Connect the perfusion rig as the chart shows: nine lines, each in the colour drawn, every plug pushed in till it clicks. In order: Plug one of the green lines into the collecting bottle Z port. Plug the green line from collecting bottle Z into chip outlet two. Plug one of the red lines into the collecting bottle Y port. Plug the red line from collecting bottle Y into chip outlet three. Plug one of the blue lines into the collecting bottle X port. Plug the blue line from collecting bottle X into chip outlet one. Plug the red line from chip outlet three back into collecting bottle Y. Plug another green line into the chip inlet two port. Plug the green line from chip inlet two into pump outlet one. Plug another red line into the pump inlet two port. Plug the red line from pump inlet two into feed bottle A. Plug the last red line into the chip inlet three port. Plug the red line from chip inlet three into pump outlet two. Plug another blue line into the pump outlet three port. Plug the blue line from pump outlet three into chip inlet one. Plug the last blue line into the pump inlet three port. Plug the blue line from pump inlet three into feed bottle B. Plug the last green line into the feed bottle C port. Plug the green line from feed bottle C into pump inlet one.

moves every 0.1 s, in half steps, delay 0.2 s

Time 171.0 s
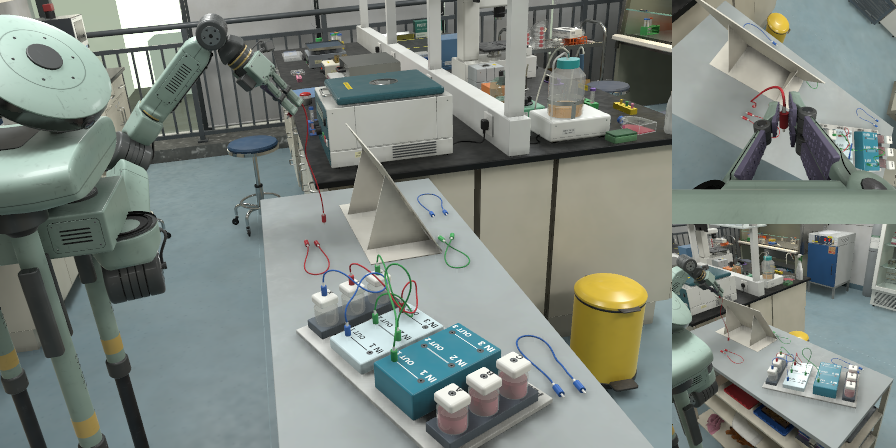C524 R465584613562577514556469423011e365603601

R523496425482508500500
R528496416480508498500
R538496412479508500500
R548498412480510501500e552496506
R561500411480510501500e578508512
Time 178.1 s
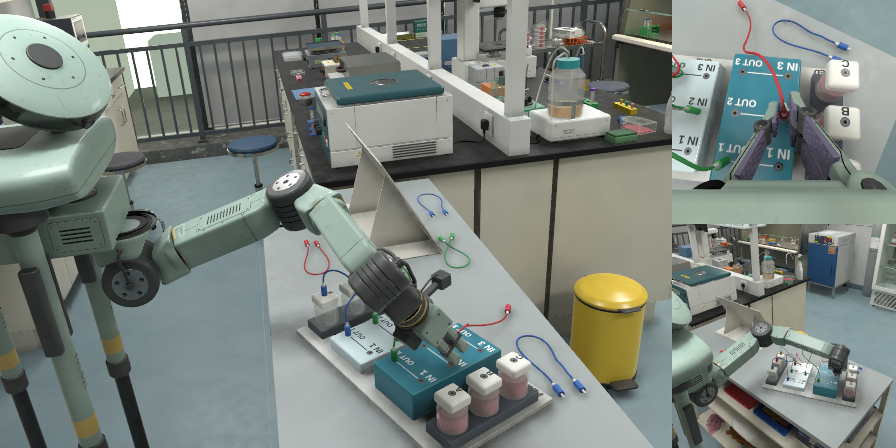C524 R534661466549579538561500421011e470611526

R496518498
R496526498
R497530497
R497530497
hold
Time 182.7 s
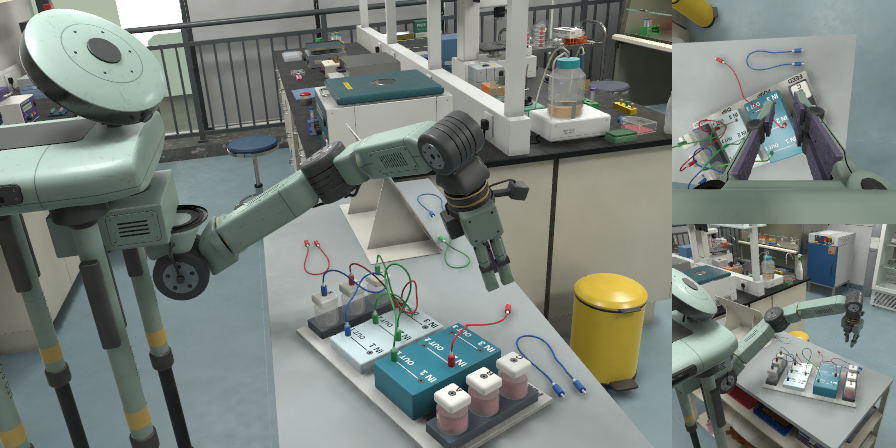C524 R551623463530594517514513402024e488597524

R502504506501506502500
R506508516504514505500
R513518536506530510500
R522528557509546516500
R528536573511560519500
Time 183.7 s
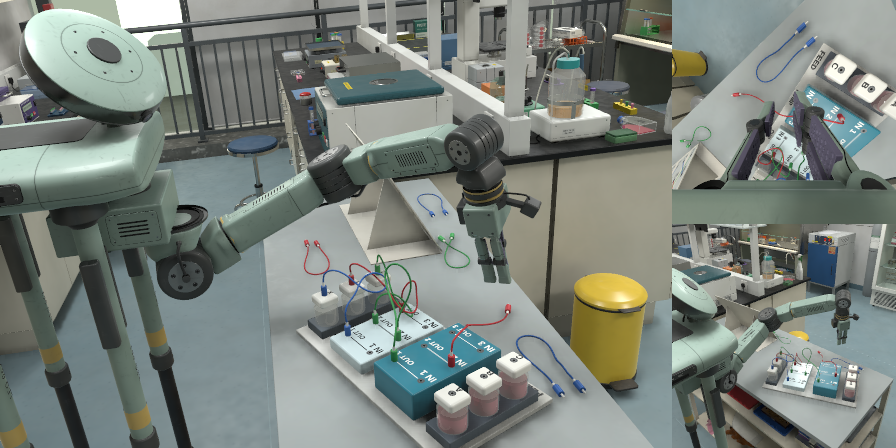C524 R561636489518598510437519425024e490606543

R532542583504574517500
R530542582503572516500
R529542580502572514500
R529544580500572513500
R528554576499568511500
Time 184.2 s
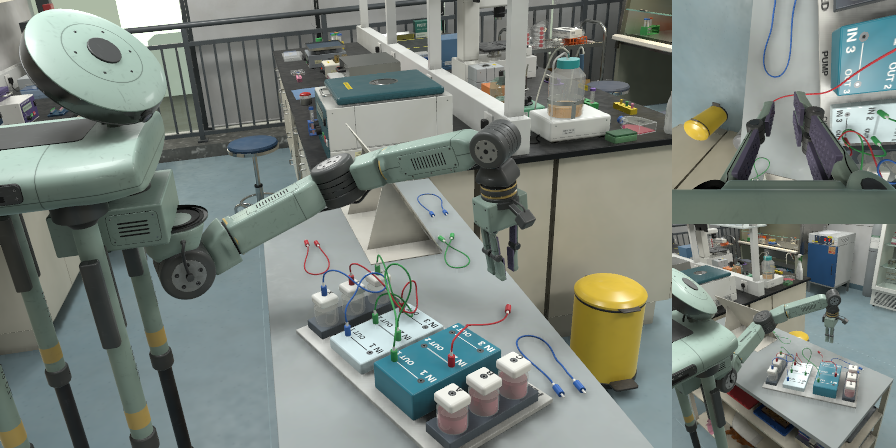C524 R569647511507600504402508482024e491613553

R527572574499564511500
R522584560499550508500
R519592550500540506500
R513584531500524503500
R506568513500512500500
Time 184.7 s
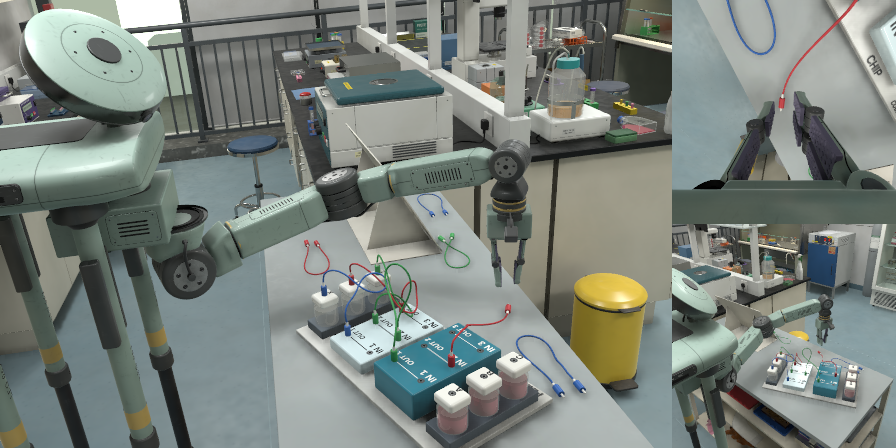C524 R574665527500600500404500527024e492624557

R501540502
R498518501
hold
hold
hold
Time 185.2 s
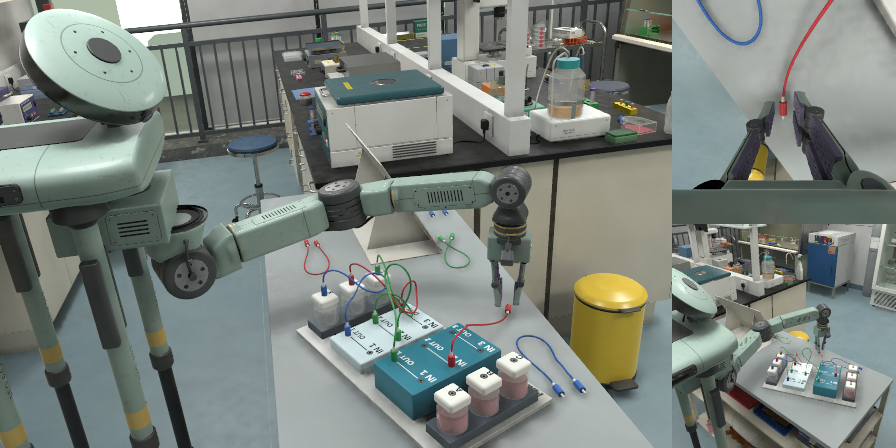C524 R575676528500600500405500532024e491629560

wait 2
R502508499
R502518496498498501500
R502528496
R500532497
R499526498
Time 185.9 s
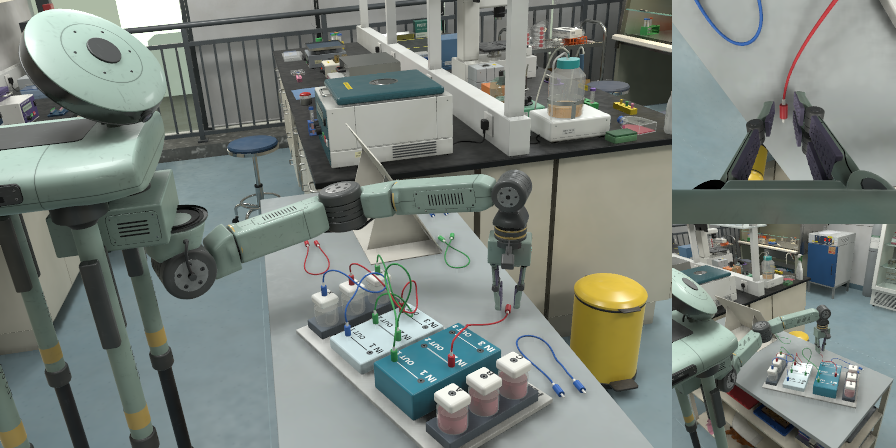C524 R575679528500600500405500531024e492631560

R500516500
R500508500
hold
R500500500
R500500500500500500485
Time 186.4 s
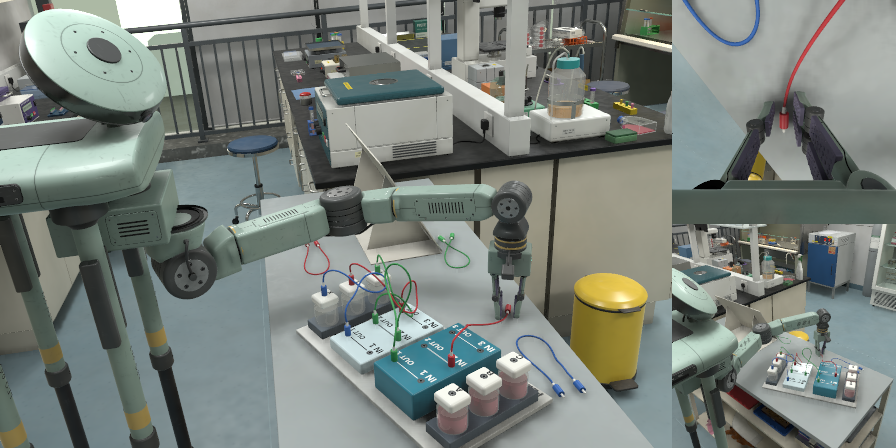C524 R575683528500600500405500531024e492633560

hold
hold
hold
hold
hold
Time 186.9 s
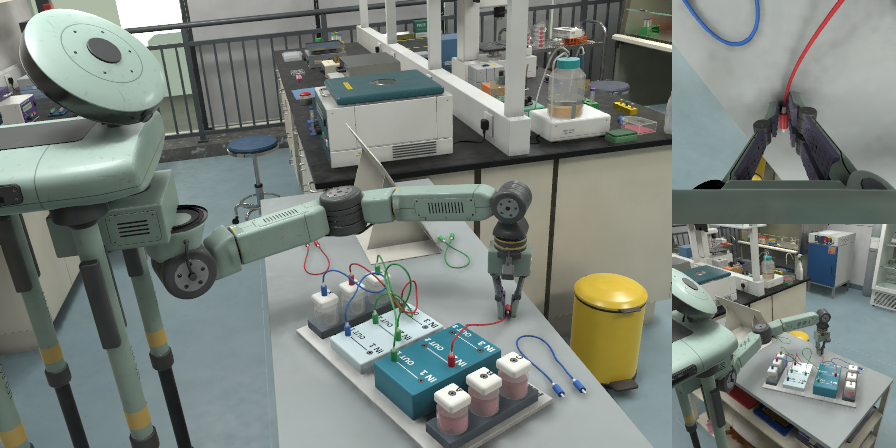C524 R575683528500600500405500531011e492633560

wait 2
R500494500
R500486500
R502466499499498498500
R502444499499494496500
R500416500496484493500
R500398500494476487500e486458514
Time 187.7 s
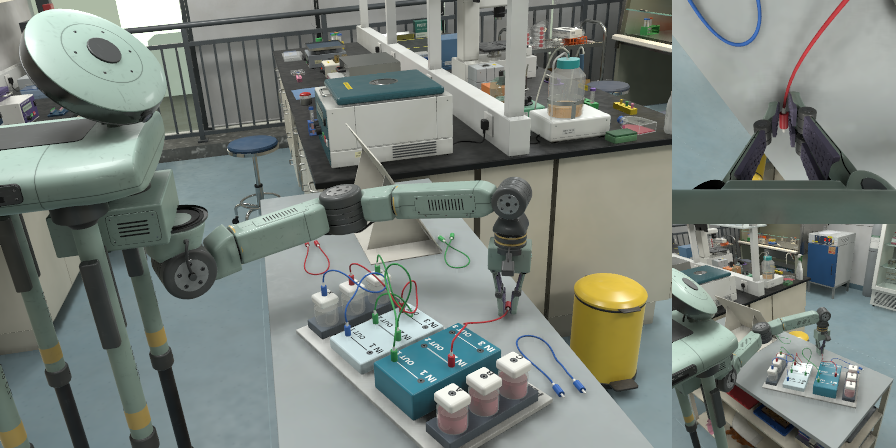C524 R575678527501600499405501530011e491629560

R497392490490468482500e483462523
R491402474487464482500
R476428447485460479500
R461458417481458477500
R452476397476458475500
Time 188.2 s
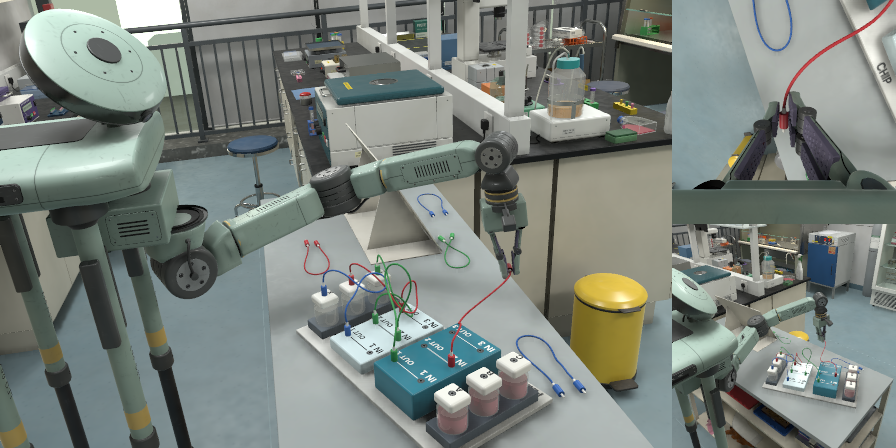C524 R574652524516599493401516503011e486620567

R448484389473458478500
R446488384471458478500
R445488386469458479500
R444486385465460480500e506510495
R444486382463462481500
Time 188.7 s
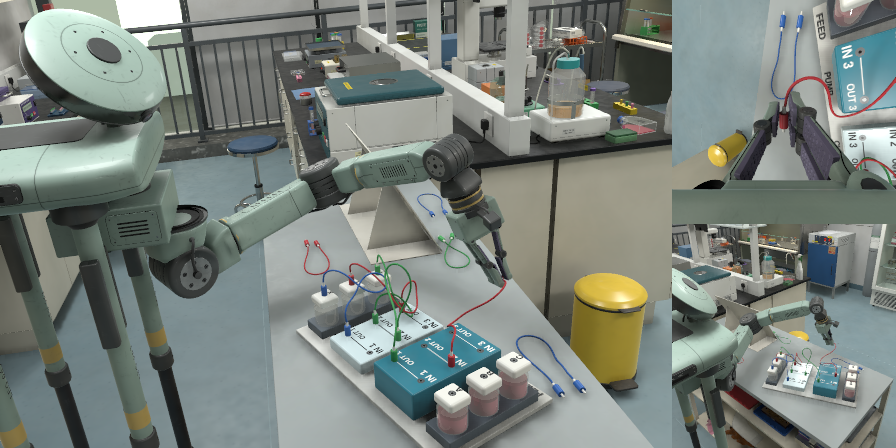C524 R559646493544588483416533456011e482620573

R446488384460462481500
R445486386459464483500
R444486385457466484500
R445486386457468484500
R448490389456472485500
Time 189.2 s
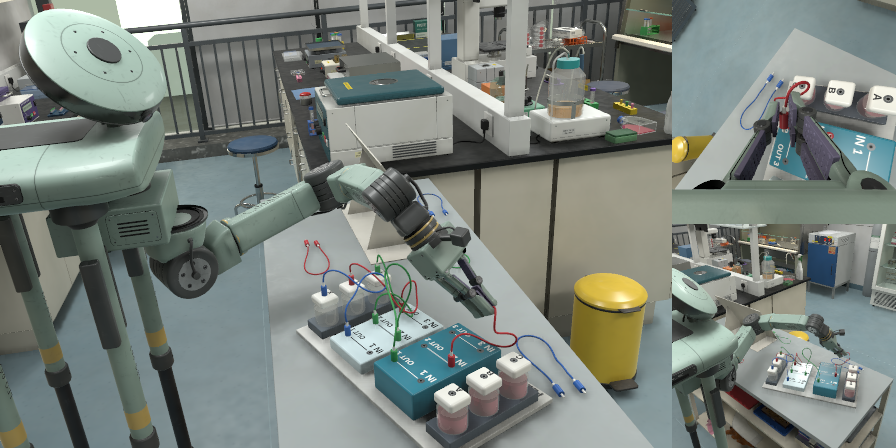C524 R546642465563573474440525424011e487620565

R451496400457476487500
R466518429469482492500
R479540457482490494500
R490548482492496497500
R496544495
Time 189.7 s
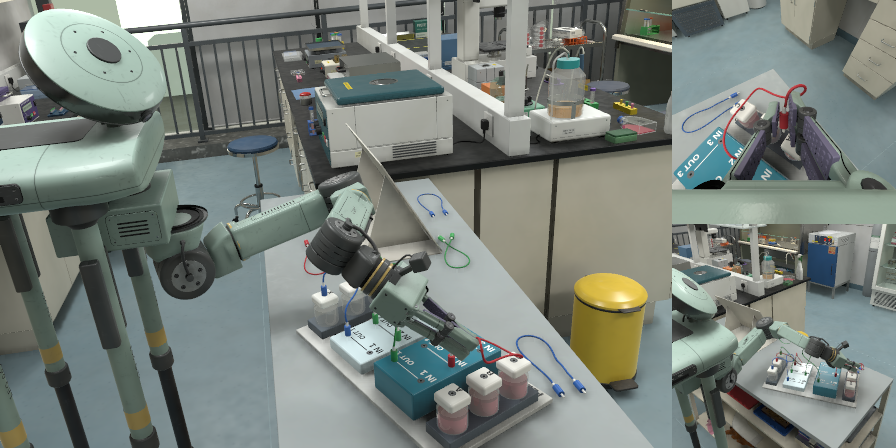C524 R534644440578554468461501408011e495624549

R500530500498500501500
R500516500
hold
R500502500
hold
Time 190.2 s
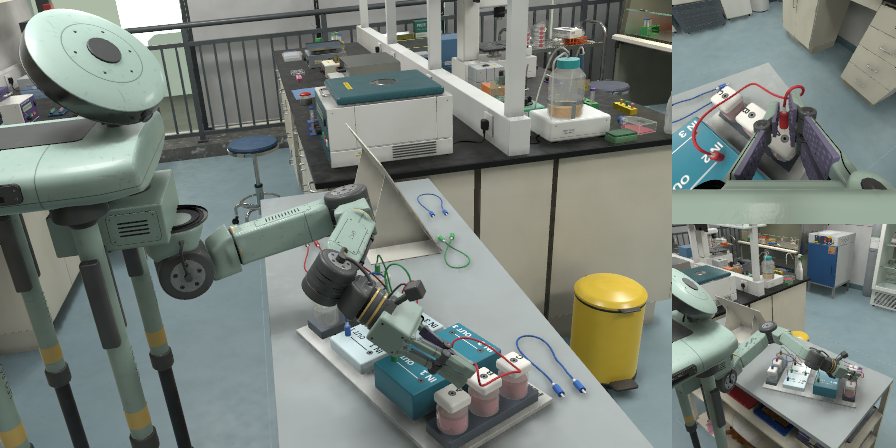C524 R533651439578553468462500408011e495628549

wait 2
R496510501
R492518499
R494518500502500499500
R497512500
R497508500
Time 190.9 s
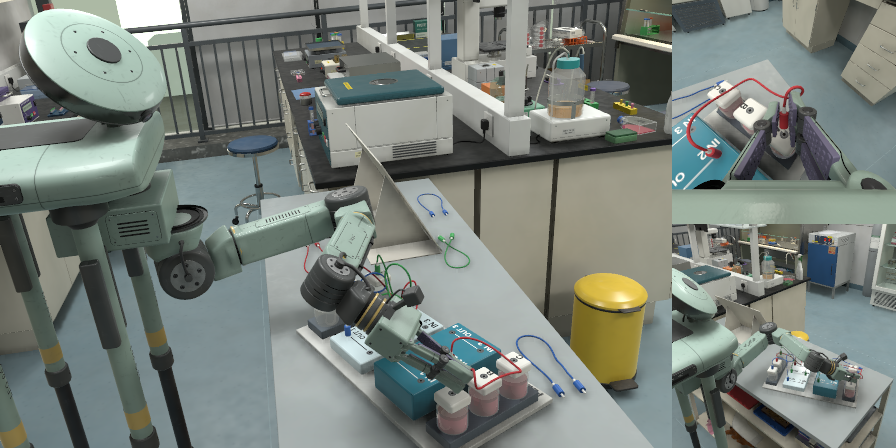C524 R532654439578553468462500408011e495629548

R496508501
R493506504
R488504505500500503500
R487502506504500507500
R487502506507500515500
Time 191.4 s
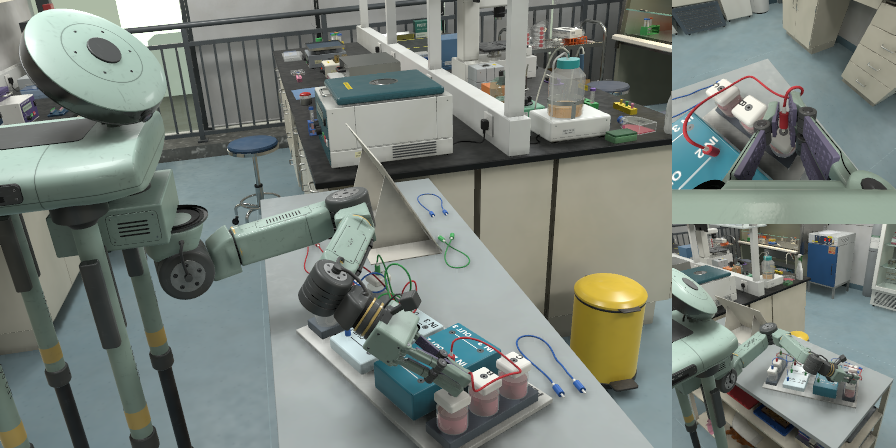C524 R531655440578553468462500408011e495629549

R491504505511500525500
R493504504514500535500
R496504501517500538500
R498504501514500535500
R498504501509500523500
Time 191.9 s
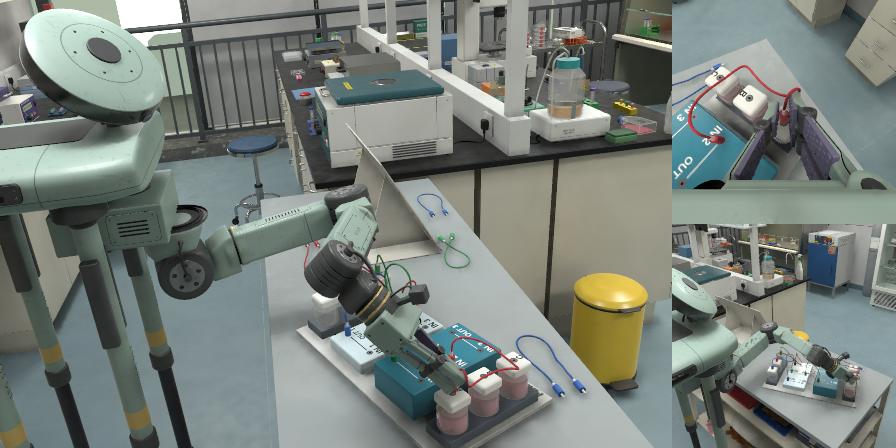C524 R530654440563574474462500408012e496626545

hold
hold
hold
hold
hold
R497502500503500503494
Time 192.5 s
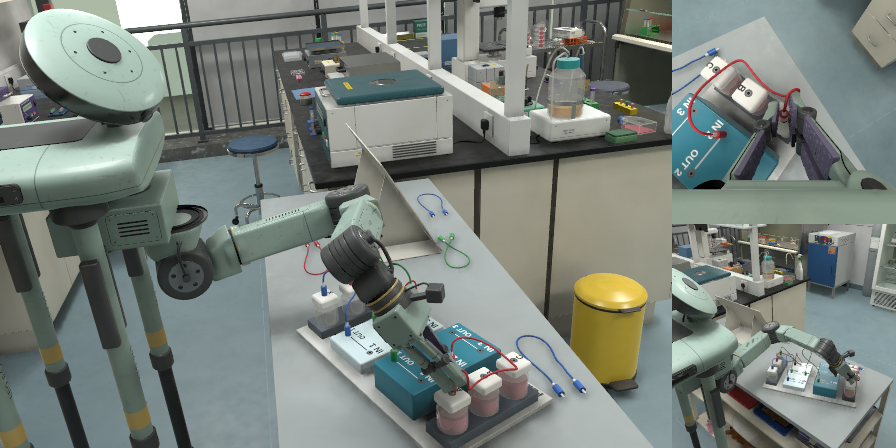C524 R530654440558578476462500408011e496625543

R497502500503500503494
R497502500501500502494
hold
hold
R496508501
R496516501
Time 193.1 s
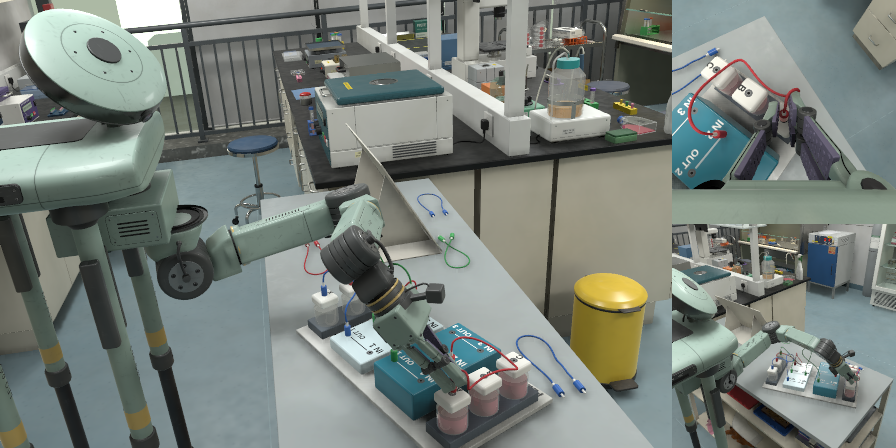C524 R530654440558578477462501407011e496625543

R496524501
R496530501
R496530501502500506500
hold
hold
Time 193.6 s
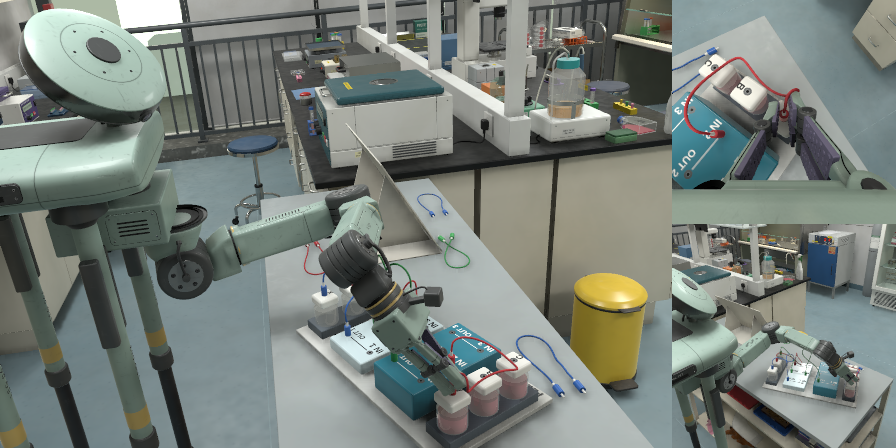C524 R530656440559577476462500407011e496626544

R498512501
R498504501502500506513
R497502500
hold
R500498500
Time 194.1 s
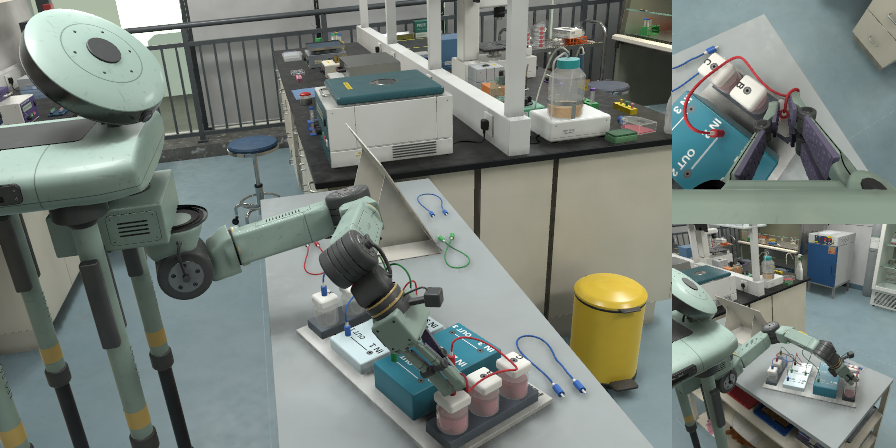C524 R529656440558578477462500407014e496626543

R500498500500500500495
R498496501
R493488504
R481468508
R466446513
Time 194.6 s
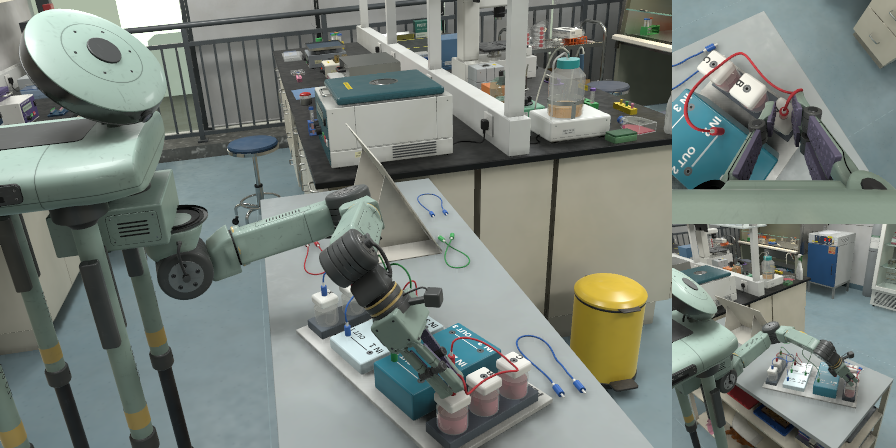C524 R528655441557578477462500407018e496625543

R452424520
R444406524501500502500e487452506
R443394532503502503500e484450506
R447394543505504503500e480450514
R451406563508508503500e476458531
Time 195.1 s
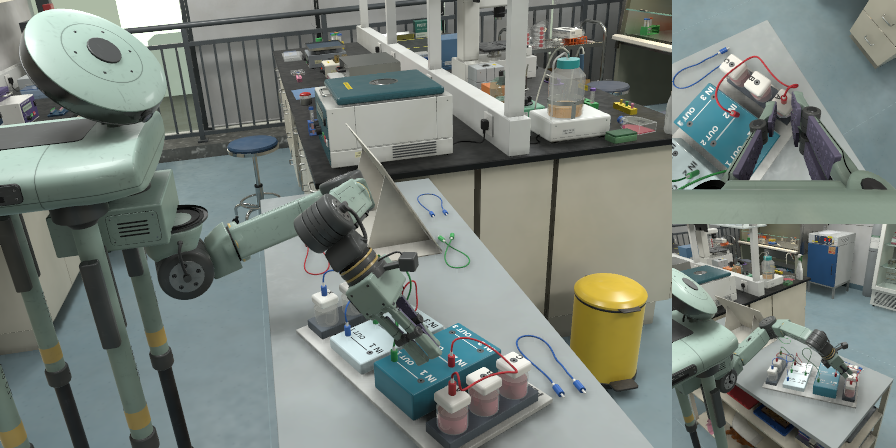C524 R518637445557579477462500408018e493615546

R457424582511512507500e466458558
R456454603513514510500e456468584
R454480615515516511500e445480602
R452496622515516511500e439496610
R452500625513516512500e424498612
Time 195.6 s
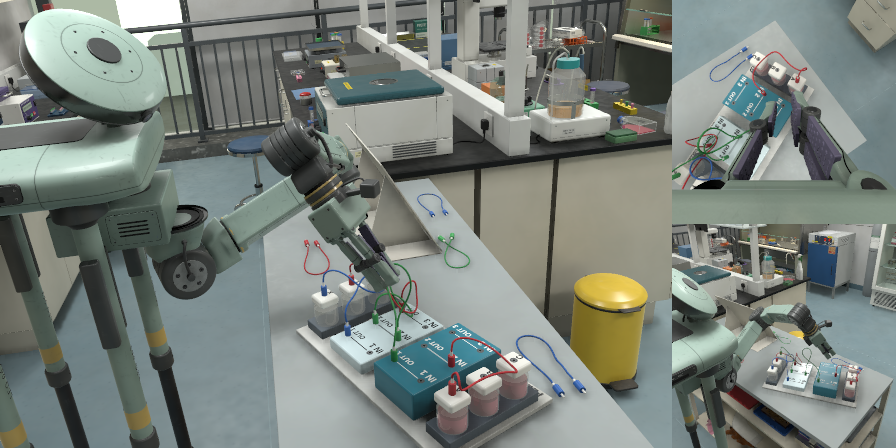C524 R505617466551583478453506412018e483606563

R450500627513518512500e409498612
R449502628513518512500e395500611
R449502625512518514500e390508599
R450502627513518515500e371502592
R449500628512520514500e366510580
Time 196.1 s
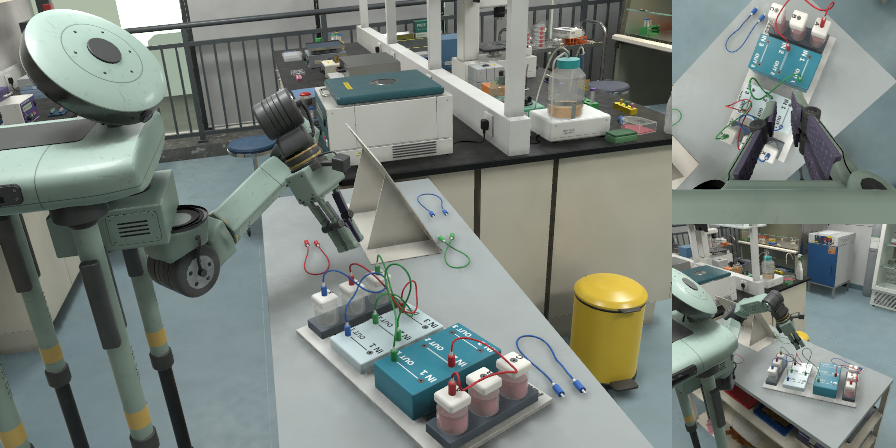C524 R492617499540590481439510421018e459607592

R449500625512520514500e359508565
R449502628512520514500e344504551
R451500628509518513500e340498534
R459500627509518511500e347494515
R468502629509518508500e358488497
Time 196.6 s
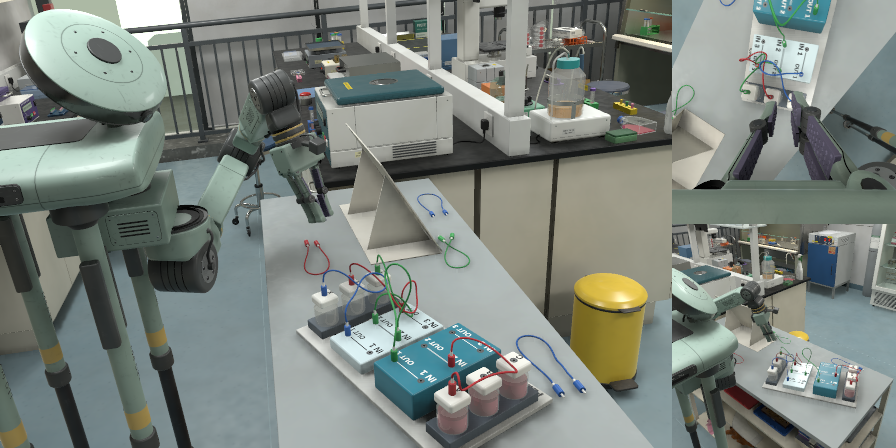C524 R478617533526595484425510435018e420609608

R481500635512518505500e382492490
R490500637513518502500e399486481
R495502633511518501500e419486479
R496504634513518500500e440492482
R498516628513518500500e456492485
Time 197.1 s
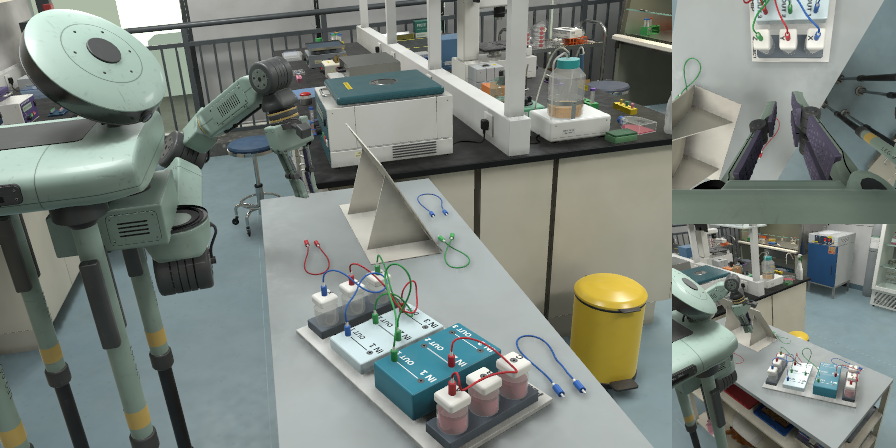C524 R472617571519597488414511451018e390607606

R500534621513516502500e471504493
R500562605511514507500e474506494
R498588596508512509500e479516500
R497600586509510511500e489532509
R499606585509510511500e494526508
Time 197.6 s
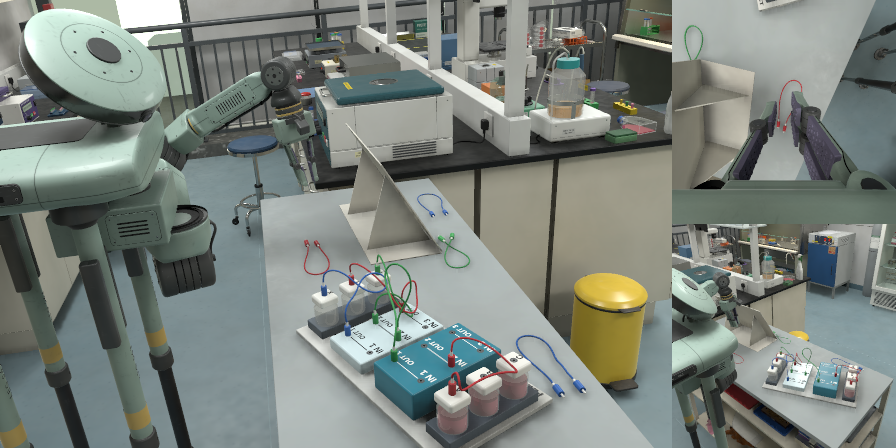C524 R472627598515599493407511464018e382608604

R499610585508512512500e498514504
R498606584508512512500
R497608574506510510500
R501610562505508509500
R500596540504506505500
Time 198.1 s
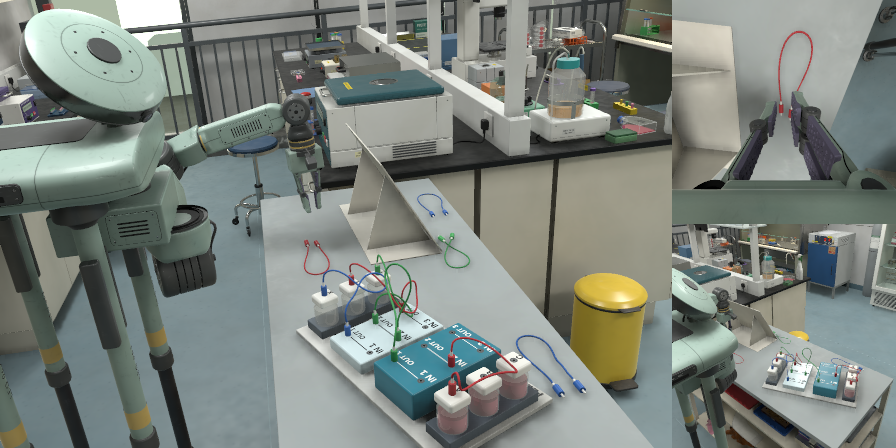C524 R471658622502600498403502475018e382616607

R500580521
R501550507503500500500
R501524502
R502508499
hold
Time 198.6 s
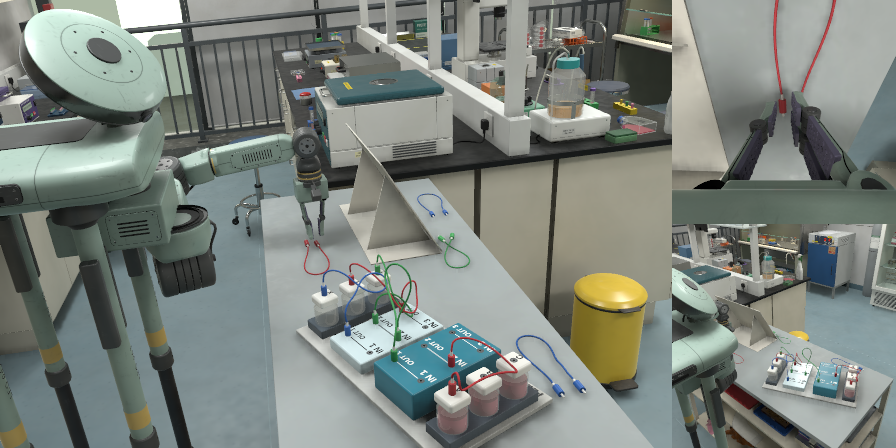C524 R471675628500600500403500477018e383624609

hold
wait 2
R502508499500496500500
R503518497500490500500
R503528497500490500500
R503532497501492502500
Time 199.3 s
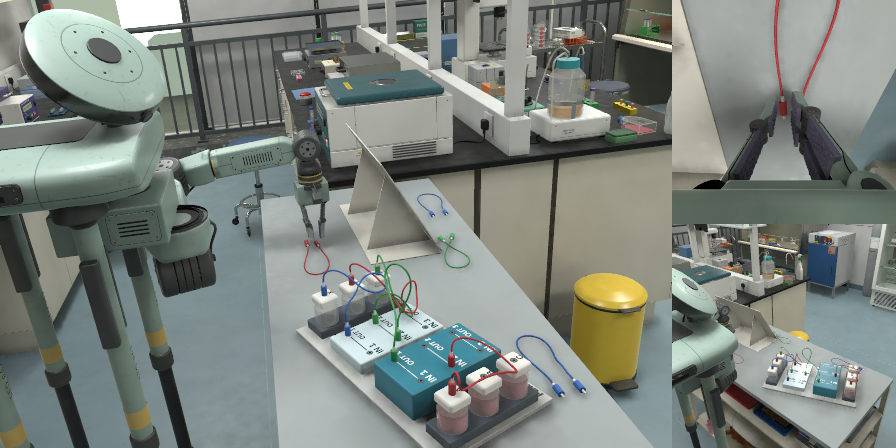C524 R471677627500600500403500474018e383625609

R502526499
R502518499
R500508500
hold
R500500500500500500491
